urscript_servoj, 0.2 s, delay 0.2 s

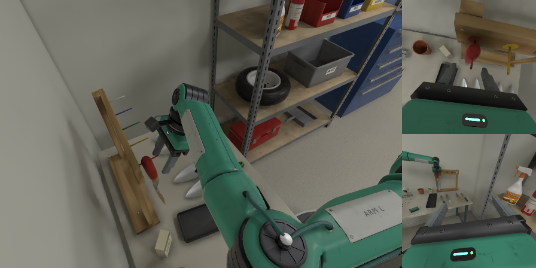R joints 9 46 44 133 -67 77 -31, 404 -349 494, 59 80 -11, 79 -54 29, 110. L joints 123 72 -124 98 -110 93 -75, 559 605 305, 8 49 -87, 99 -14 1, 62. Torso joints 683. Camera 186 746 845, 53 -40 -75, -61 -79 -1
servoj([0.1616, 0.8040, 0.7764, 2.3148, -1.1665, 1.3412, -0.5370]) # right
rq_move(0) # right
servoj([2.1521, 1.2622, -2.1728, 1.7135, -1.9158, 1.6274, -1.3171]) # left
rq_move(112) # left
set_torso([0.683])

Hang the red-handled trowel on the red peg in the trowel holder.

servoj([2.1545, 1.1976, -2.1130, 1.8489, -1.8479, 1.7373, -1.1524]) # left
